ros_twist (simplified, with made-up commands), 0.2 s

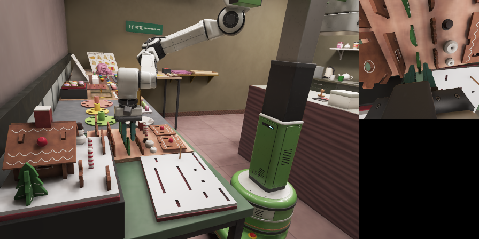R 790 100 64, -1 0 -100, -100 1 1, 21. Base. Camera 927 888 404, -38 -87 -31, -92 38 7

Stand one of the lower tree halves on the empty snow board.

twist: {linear: {x: 0.003, y: -0.001, z: -0.047}, angular: {x: 0.00, y: 0.00, z: 0.00}}
gripper: {position: 0.021}
cmd_vel: {linear: {x: 0.000, y: 0.000}, angular: {z: 0.00}}
